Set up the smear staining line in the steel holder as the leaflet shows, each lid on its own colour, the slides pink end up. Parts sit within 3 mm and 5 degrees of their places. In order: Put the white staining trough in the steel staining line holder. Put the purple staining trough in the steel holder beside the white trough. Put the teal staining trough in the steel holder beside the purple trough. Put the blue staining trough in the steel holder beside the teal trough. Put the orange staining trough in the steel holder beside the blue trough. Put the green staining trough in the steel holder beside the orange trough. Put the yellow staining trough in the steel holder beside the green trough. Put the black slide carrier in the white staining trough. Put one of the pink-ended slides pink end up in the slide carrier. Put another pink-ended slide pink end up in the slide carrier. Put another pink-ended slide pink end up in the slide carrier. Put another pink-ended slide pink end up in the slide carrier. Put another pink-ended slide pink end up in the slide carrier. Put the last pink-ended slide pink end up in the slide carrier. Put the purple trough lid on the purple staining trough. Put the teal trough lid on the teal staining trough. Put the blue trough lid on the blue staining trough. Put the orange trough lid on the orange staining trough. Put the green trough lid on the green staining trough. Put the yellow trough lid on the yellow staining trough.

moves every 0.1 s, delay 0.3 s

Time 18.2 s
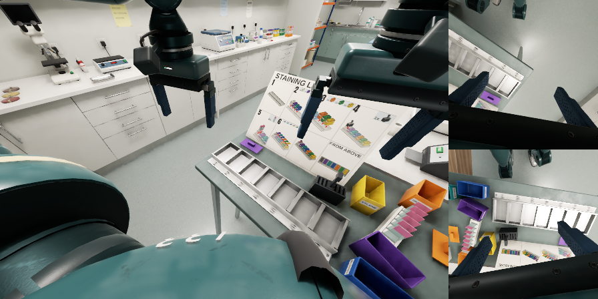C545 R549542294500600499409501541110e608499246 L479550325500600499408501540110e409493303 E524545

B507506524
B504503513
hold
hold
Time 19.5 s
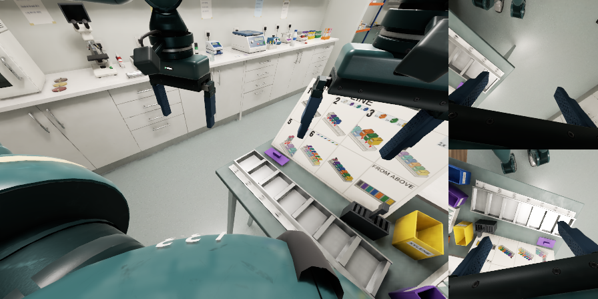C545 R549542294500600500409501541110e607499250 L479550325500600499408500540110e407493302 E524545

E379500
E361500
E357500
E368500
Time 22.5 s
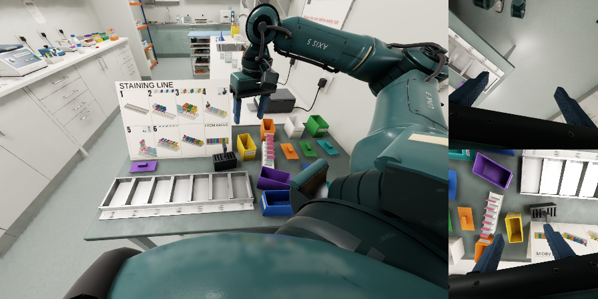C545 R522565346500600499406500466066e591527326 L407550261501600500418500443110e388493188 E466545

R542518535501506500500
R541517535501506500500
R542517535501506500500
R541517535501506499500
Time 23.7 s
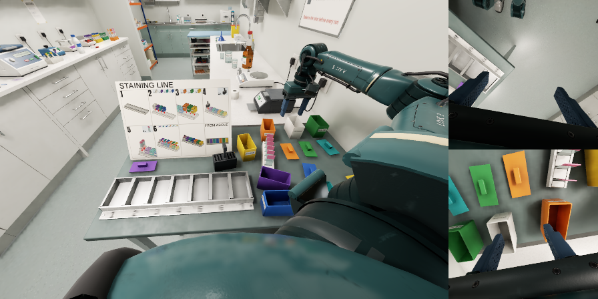C545 R574587388500600499400500491066e601537319 L407550261501600500418500443110e389493188 E466545

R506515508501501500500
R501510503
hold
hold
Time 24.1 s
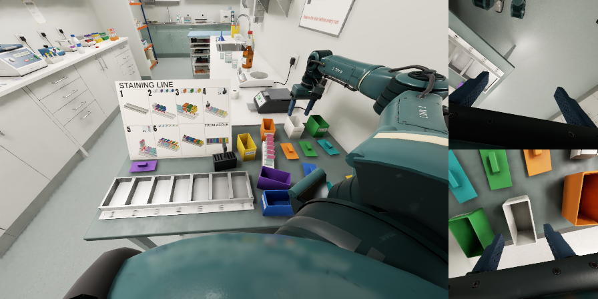C545 R586593397500600499400500496066e596536323 L407550261501600500418500443110e389493188 E466545

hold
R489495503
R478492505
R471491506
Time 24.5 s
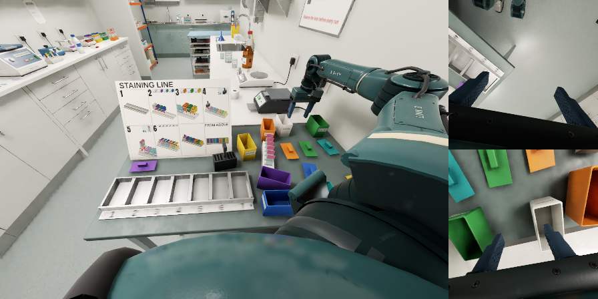C545 R586596398500600500400500497066e596536324 L407550261501600500418500443110e389493188 E466545

R474494506
R482501504500501500500
R491508502
R497508501
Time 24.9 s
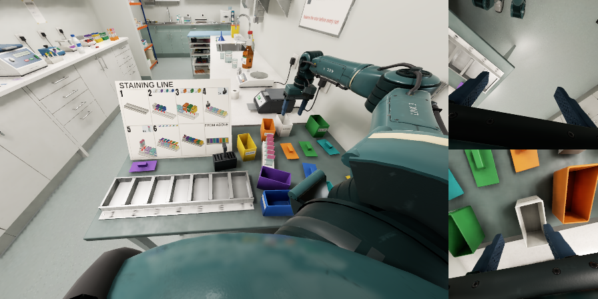C545 R578593400500600500400500497066e593535326 L407550261501600500418500443110e389493189 E466545

hold
hold
R500500500
R500501500
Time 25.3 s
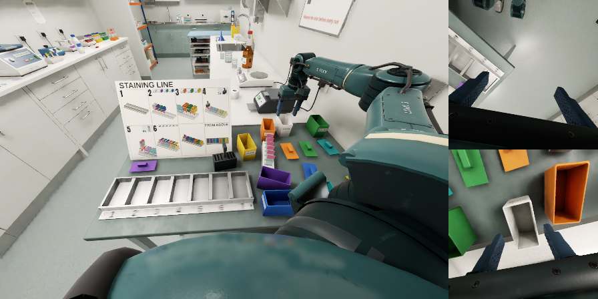C545 R574595401500600500400500498066e590535328 L407550261501600500418500443110e389493188 E466545

R501507500
R501514499499499500500
R501519499
R500519500
R500517500
R500513500
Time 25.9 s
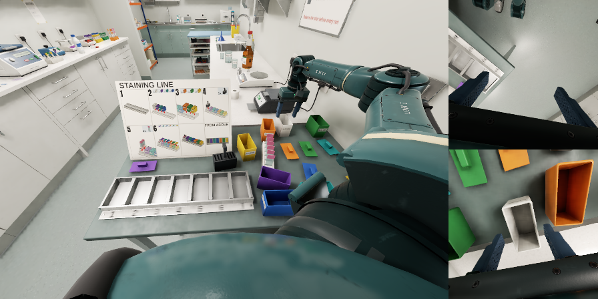C545 R574598401500600500400500497066e590536328 L407550261501600500418500443110e389493189 E466545

R500508500
hold
hold
hold
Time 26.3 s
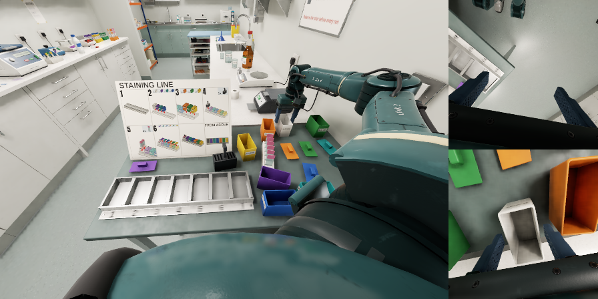C545 R574605400500600499400500497066e589538329 L407550261501600500418500443110e389493188 E466545

R500500500500500500478
hold
hold
hold
hold
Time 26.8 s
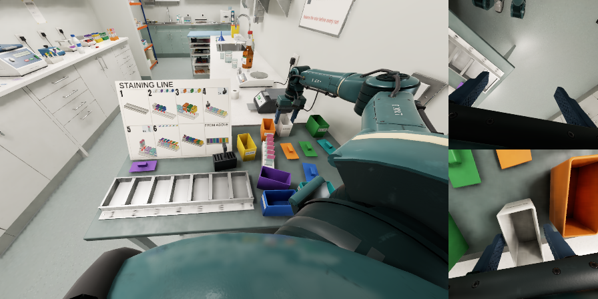C545 R574606400500600499400500497061e589538329 L407550261501600500418500443110e389493188 E466545

hold
R500492500500500500494
R500477500
R500461500
R500449500
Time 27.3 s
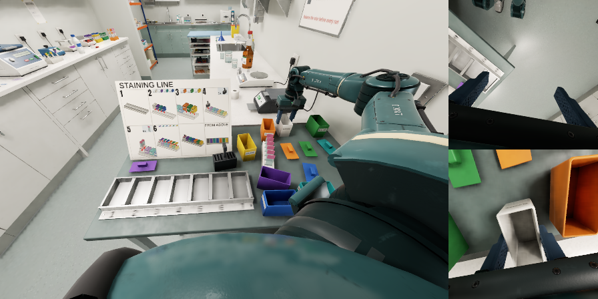C545 R574605400500600499400500497049e589538329 L407550261501600500418500443110e389493188 E466545

R499445498e500484499
R496444496e499481498
R487453488e503487496
R474467476
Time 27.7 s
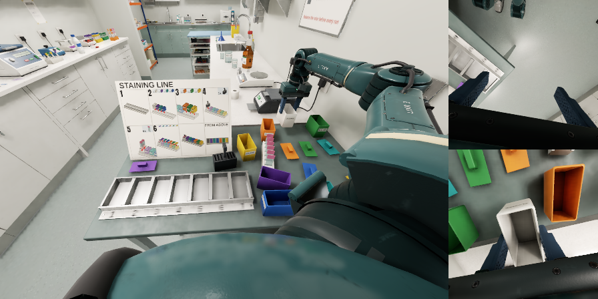C545 R574589400500600499400500497049e590535328 L407550261501600500418500443110e389493189 E466545

R464484467
R459495463
R457501462
R456503461
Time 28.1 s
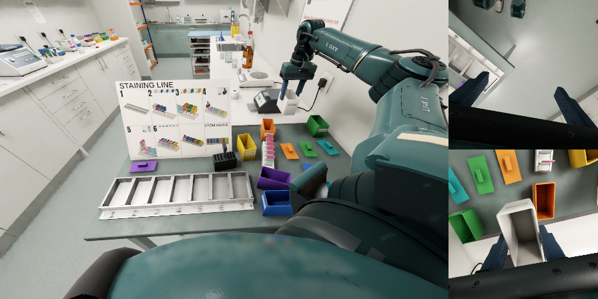C545 R567572394501600500400501497049e592530326 L407550261501600500418500443110e389493189 E466545

R456503461499499501500
R456503460
R456503461e496496503
R456503461e492494506
